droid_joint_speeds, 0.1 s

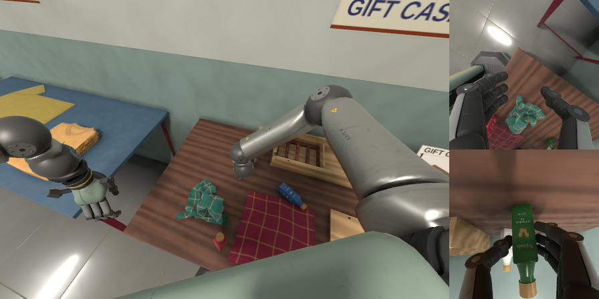R joints 89 20 -135 99 -56 -56 106, 610 -224 868, 70 -29 -65, 39 92 1, 32, tips 0 -25 144, 23 24 146, 0 24 146, -23 24 146. L joints 123 58 -132 128 -70 6 -26, 410 302 1015, -1 0 -100, 100 -1 -1, 56, tips 0 38 145, 23 -36 146, 0 -36 146, -23 -36 146. Torso joints 812. Base. Head -12 50. Camera 131 -15 1534, 63 -14 -77, -21 -98 0

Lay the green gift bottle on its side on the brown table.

[-0.01, 0.17, 0.20, 0.07, -0.03, 0.01, -0.05, 0.87, 0.000, 0.000, 0.000, 0.000, 0.000, 0.000, 0.000, 0.000, 0.000, 0.000, 0.000, 0.000, 0.00, 0.00, 0.00, 0.00, 0.00, 0.00, 0.00, 0.56, 0.000, 0.000, 0.000, 0.000, 0.000, 0.000, 0.000, 0.000, 0.000, 0.000, 0.000, 0.000, -0.001, 0.000, 0.000, 0.00, 0.00, 0.00]
